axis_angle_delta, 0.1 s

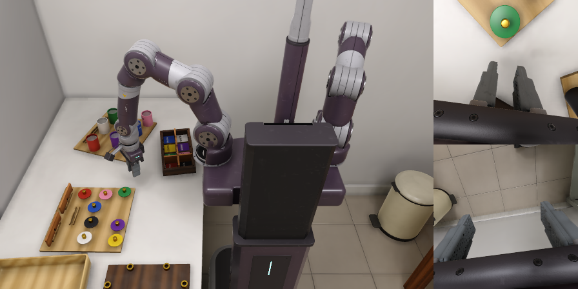R 309 -274 112, 0 0 -100, 0 100 0, 94. L 138 485 92, 1 3 -100, 80 60 2, 25. Base. Camera -809 193 1072, 74 -1 -67, -1 -100 1

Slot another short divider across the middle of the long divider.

right position: 0.0 0.0 0.0; rotation: -0.88 -0.44 0.15 0.1
left position: -4.1 4.1 0.3; rotation: 0.11 0.03 0.99 9.1; gripper: 2.9
base: 0.0 0.0 0.0
